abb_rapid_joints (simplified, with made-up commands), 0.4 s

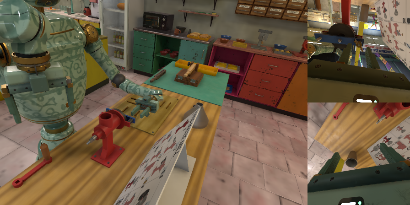R joints 136 58 -113 112 -104 114 -137, 409 -287 340, 0 0 -100, 50 87 0, 110. L joints 29 18 -18 78 140 -92 -62, 488 72 151, 1 -100 1, 99 1 10, 38. Torso joints 373. Base. Camera 799 -523 622, -32 80 -51, 90 43 10
T_ROB_R: MoveAbsJ [136.0,57.6,-113.5,111.8,-104.3,114.1,-137.2], v10, fine, tool0;
T_ROB_R: g_MoveTo 110.0;
T_ROB_L: MoveAbsJ [29.4,18.3,-17.6,77.7,140.2,-92.1,-62.0], v10, fine, tool0;
T_ROB_L: g_MoveTo 37.8;
Set_torso [372.7];
Set_base [0.0,0.0,0.0];

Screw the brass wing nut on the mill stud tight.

T_ROB_L: MoveAbsJ [31.9,24.0,-26.6,77.8,145.9,-84.8,-27.2], v100, fine, tool0;
Set_base [0.0,0.2,0.0];
